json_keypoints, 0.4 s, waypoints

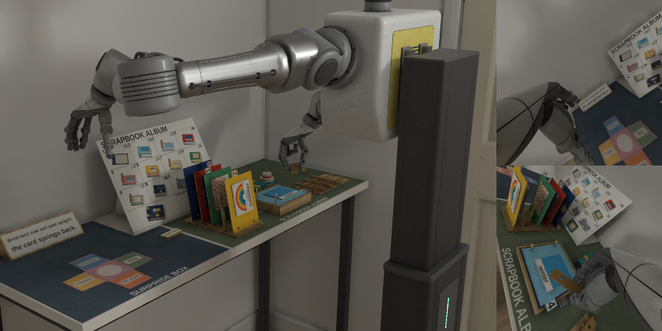R 533 -389 114, -10 -2 -99, 83 55 -9, 18, tips 16 34 134, 25 68 135, 6 68 136, -11 45 64. L 574 419 339, 0 0 -100, -100 0 0, 104, tips 9 10 133, 25 -112 135, 6 -113 135, -11 -113 131. Base. Camera -681 1415 766, 59 -75 -29, -79 -62 0
{"right": {"points": [544.5, -387.2, 233.5, 516.7, -399.6, 115.8, 548.5, -378.4, 112.3], "thumb": [15.8, 33.7, 134.1], "index": [25.3, 68.3, 135.3], "middle": [6.5, 68.3, 135.5], "ring": [-11.0, 45.3, 63.9]}, "left": {"points": [574.0, 418.2, 458.8, 512.4, 418.8, 338.6, 636.1, 418.5, 338.9], "thumb": [8.8, 9.9, 133.1], "index": [24.9, -112.5, 134.8], "middle": [6.5, -112.6, 135.3], "ring": [-11.4, -113.1, 131.3]}, "base": [0.0, 0.0, 0.000]}

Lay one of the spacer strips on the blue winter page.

{"right": {"points": [538.6, -275.3, 231.2, 531.1, -288.1, 111.5, 538.0, -264.7, 111.0], "thumb": [14.7, 36.0, 133.5], "index": [25.4, 67.0, 134.8], "middle": [6.6, 66.4, 134.7], "ring": [-11.0, 44.2, 65.5]}, "left": {"points": [573.9, 418.9, 458.6, 512.4, 419.3, 338.5, 636.1, 418.9, 338.8]}, "base": [0.1, -0.2, 0.000]}
